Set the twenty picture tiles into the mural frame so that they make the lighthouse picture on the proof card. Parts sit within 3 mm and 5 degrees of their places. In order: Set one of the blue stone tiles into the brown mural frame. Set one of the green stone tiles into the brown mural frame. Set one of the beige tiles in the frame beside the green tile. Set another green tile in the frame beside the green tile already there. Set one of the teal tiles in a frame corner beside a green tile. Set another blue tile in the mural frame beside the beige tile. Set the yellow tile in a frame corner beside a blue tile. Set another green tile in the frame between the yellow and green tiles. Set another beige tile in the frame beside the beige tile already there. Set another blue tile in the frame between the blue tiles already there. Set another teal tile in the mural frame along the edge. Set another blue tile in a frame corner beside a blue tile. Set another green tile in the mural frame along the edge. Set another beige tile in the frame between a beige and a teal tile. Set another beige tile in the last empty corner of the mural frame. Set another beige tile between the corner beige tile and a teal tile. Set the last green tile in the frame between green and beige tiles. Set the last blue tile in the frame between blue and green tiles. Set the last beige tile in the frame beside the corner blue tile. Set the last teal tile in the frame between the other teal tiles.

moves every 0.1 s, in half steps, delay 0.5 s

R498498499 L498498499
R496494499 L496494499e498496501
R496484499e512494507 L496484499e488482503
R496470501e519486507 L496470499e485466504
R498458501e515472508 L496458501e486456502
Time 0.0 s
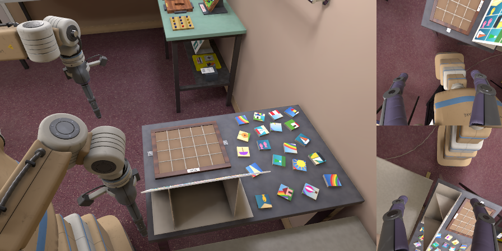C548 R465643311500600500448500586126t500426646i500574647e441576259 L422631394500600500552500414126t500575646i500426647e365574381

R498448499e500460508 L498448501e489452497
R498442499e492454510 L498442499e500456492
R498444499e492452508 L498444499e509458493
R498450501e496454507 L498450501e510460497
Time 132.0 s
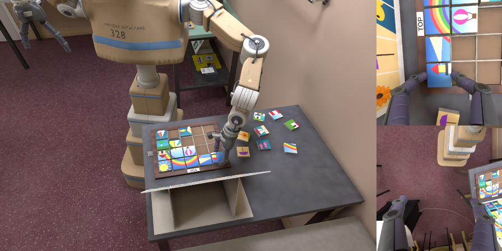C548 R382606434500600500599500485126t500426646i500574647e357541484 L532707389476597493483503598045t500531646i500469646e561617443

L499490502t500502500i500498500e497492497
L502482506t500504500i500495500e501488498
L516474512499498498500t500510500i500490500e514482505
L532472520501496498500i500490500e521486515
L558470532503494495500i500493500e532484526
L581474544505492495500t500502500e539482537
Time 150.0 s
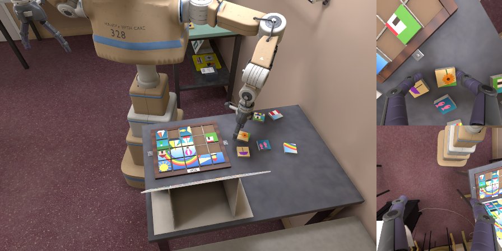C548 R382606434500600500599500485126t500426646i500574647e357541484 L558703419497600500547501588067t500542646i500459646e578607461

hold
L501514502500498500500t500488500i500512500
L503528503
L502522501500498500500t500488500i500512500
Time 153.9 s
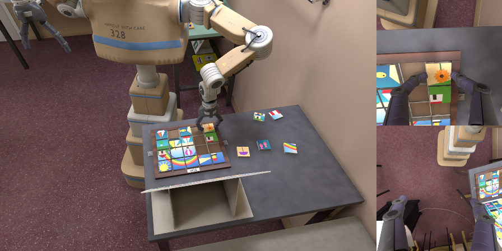C548 R382606434500600500599500485126t500426646i500574647e357541484 L524707429504600501599496517045t500531646i500469646e564610444

L499490502t500502500i500498500
L500482500500502500500t500504500i500496500
L507474494500512500500t500511500i500490500
L517472485500526500500
L530472475502544501500t500507500i500493500
L541474462502562501500
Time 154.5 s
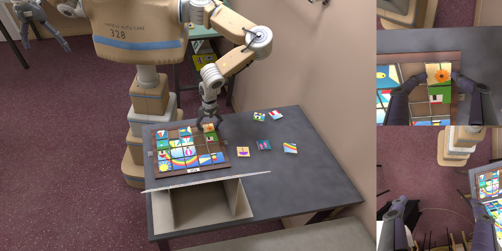C548 R382606434500600500599500485126t500426646i500574647e357541484 L524707429504600501599496517046t500531646i500468647e564610444

L550480455502574501500
L555488450501582502500
L557494449501586502500e506488507
L557498451501586502500e499486496
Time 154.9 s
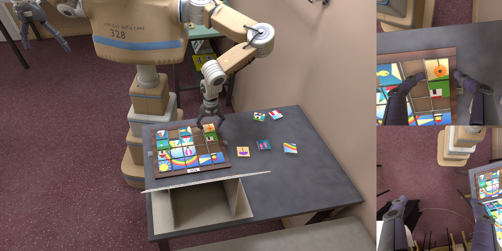C548 R382606434500600500599500485126t500426646i500574647e357541484 L526703428504600500600496508063t500540646i500461647e566607445

L558500449500588500500
L557500449500586500500
L553506452498582501500
L549512458498576501500
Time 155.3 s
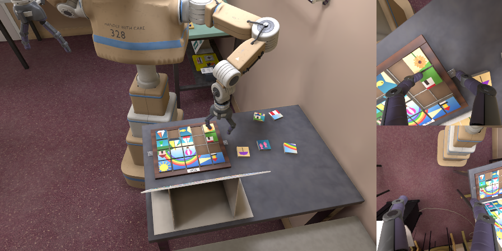C548 R382606434500600500599500485126t500426646i500574647e357541484 L537700418502600501591498458068t500543646i500458647e570605449

L542516466498562501500
L532516473498550501500
L518512483498532501500
L510506491499518498500
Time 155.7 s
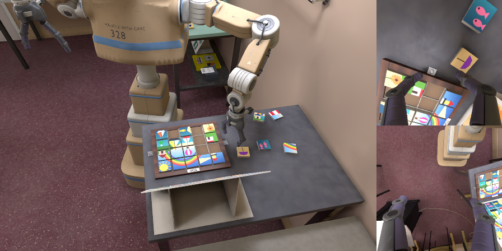C548 R382606434500600500599500485126t500426646i500574647e357541484 L549700407501600501550500413068t500543646i500458647e569603448

L503502497499508498500
L501498502
hold
hold
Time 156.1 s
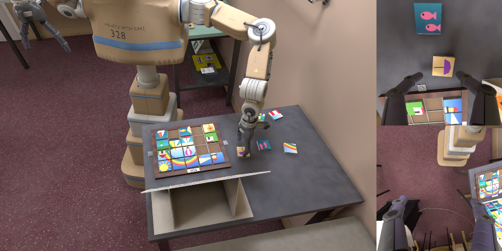C548 R382606434500600500599500485126t500426646i500574647e357541484 L558704399499600500505500400068t500543646i500458647e566604445

L499514502t500494500i500506500
L499528502t500488500i500512500
L499522502t500488500i500512500
Lt500488500i500512500
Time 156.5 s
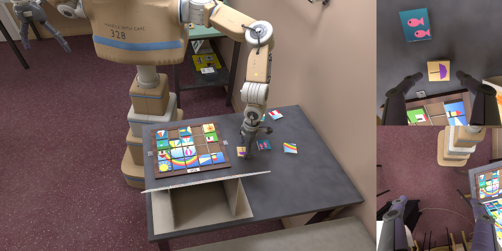C548 R382606434500600500599500485126t500426646i500574647e357541484 L560706398500600500497500400068t500543646i500458647e564605443

Lt500499500i500501500
Lt500496499i500507499
Lt500492497i500514496
L499494502t500489497i500517496
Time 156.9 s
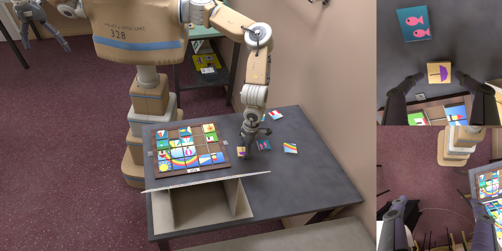C548 R382606434500600500599500485126t500426646i500574647e357541484 L560709398500600500497500400059t500538646i500462647e563607443

L499484502500502500500i500516496
L495472505t500488497i500517496
L485466512500498500500
L468464521500496500500
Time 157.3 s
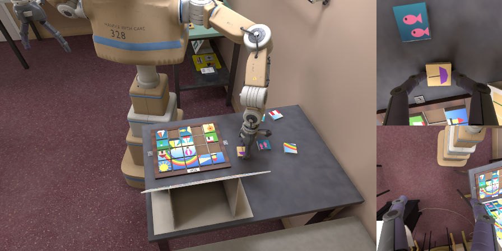C548 R382606434500600500599500485126t500426646i500574647e357541484 L560710398500600500497500400047t500532646i500468647e563607443

L445464534500494500500
L427466545502492499500
L412478555502490499500
L404488559502488501500
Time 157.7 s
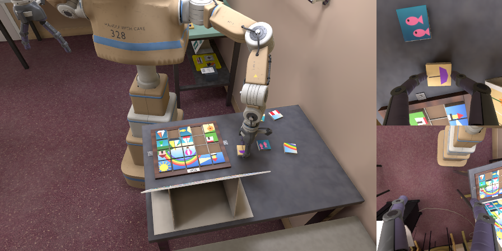C548 R382606434500600500599500485126t500426646i500574647e357541484 L559707398500600500496500400045t500531646i500469646e564606443

L401496562504488501500
L398500565504488501500
L405504561504490501500
L412506555502490501500
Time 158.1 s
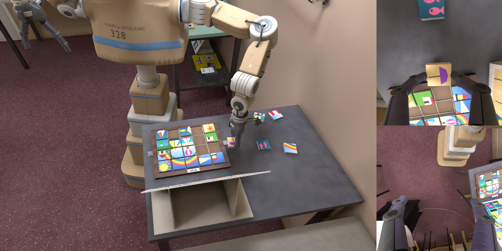C548 R382606434500600500599500485126t500426646i500574647e357541484 L547700405500600500501500400045t500531646i500469646e567602446

L428510547502490501500
L446510536502492501500
L463506523
L478504517
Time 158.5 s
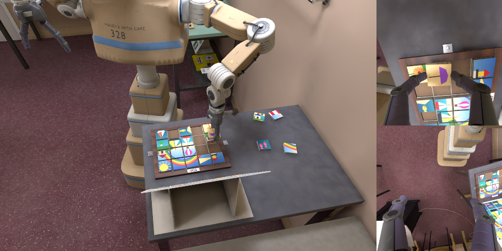C548 R382606434500600500599500485126t500426646i500574647e358541484 L527700418500600502510502401045t500531646i500469646e565603444

L490500509501498502500
hold
hold
hold
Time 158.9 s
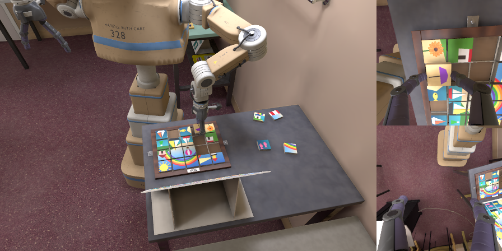C548 R382606434500600500599500485126t500426646i500574647e358541484 L513703426500600503516503401045t500531646i500469646e557606438

hold
L500506500
L500516500
L501516502
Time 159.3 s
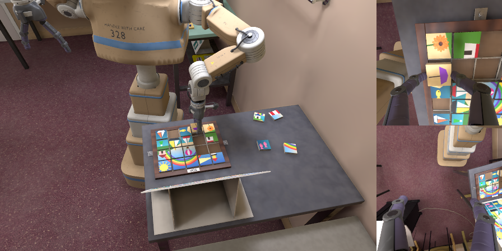C548 R382606434500600500599500485126t500426646i500574647e358541484 L511704428499600504517504401045t500531646i500469646e556607437

L499510502
L499504502
L499502502
hold
hold
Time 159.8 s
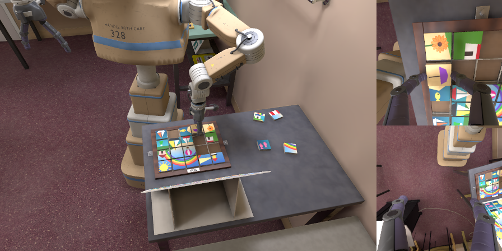C548 R382606434500600500599500485126t500426646i500574647e358541484 L511706427499600504517504401045t500531646i500469646e556609437

hold
Lt500494499i500509499
Lt500501500i500501500
L499492502t500502500i500498500
L501484504t500504500i500496500
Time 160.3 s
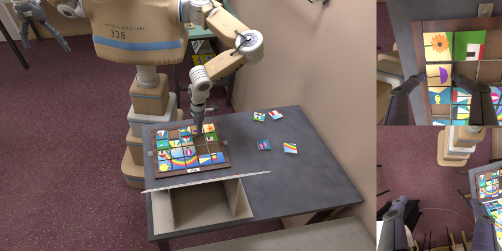C548 R382606434500600500599500485126t500426646i500574647e358541484 L511707427499600504517504401045t500531646i500469646e555610437

L512474507499488498500t500510500i500489500
L527470509499470498500t500510500
L550470515499450498500t500507500i500493500
L568474521499432498500t500502500e559480548
L584482525499416496500
L588490528499410496500
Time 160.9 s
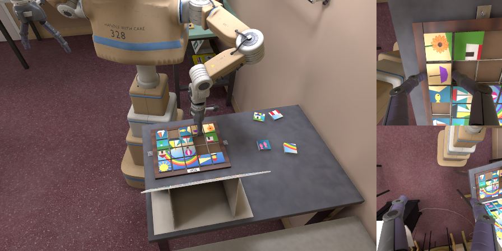C548 R382606434500600500599500485126t500426646i500574647e358541484 L511706428499600504517504402052t500534646i500466646e556609437

L593496528501406496500
L595496528499404498500
L593496528499404496500
L593496528499404496500
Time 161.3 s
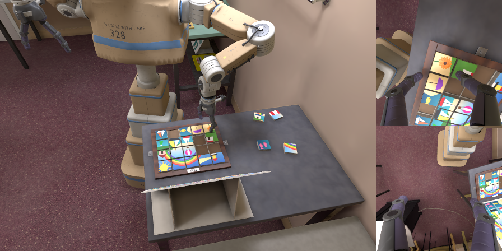C548 R382606434500600500599500485126t500426646i500574647e357541484 L523700431499600503556503417068t500543646i500458646e565606444

L592498526499406496500
L593498528499406498500
L595500528499404498500
L592500526499406498500
